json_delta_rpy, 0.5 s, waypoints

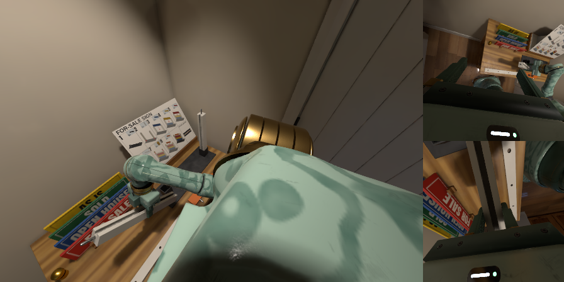R 379 -191 185, 7 27 -96, -97 23 0, 35. L 413 220 544, 43 -31 -85, -25 -94 21, 110. Base. Head -70 43. Camera 76 -78 737, 25 -69 -68, -94 -34 0

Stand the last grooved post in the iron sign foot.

{"right": {"position": {"x": 3.0, "y": -94.7, "z": 59.5}, "rotation": {"roll": 31.0, "pitch": -7.3, "yaw": -1.8}, "grip": 0.22}, "left": {"position": {"x": 0.0, "y": 0.1, "z": 0.0}, "rotation": {"roll": 0.0, "pitch": 0.1, "yaw": 0.1}}, "base": {"forward": -0.1, "left": 0.0, "turn_left": 0.0}, "head": {"pan": 0.2, "tilt": 0.0}}
